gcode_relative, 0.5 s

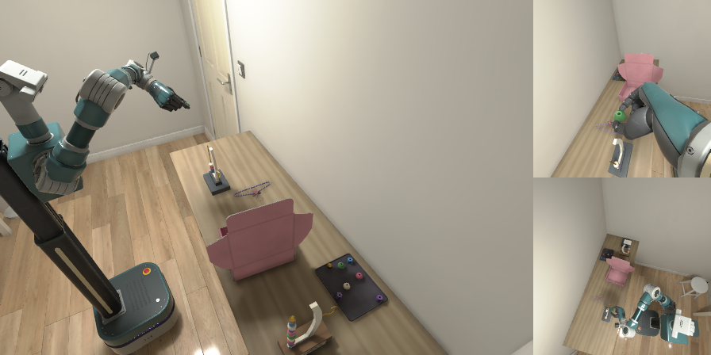R 563 -48 487, 70 -9 -71, -13 -99 0, 12, tips 15 28 124, 15 66 125, 7 44 66, -10 42 58, -21 40 53. Base. Camera 256 -1139 1000, 40 65 -65, 83 -55 -4

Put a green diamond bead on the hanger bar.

G91 G1 X-0.4 Y1.0 Z0.2 A0.0 B0.0 C0.0 S0.0
M100 (base) -16.8 50.8 1.0
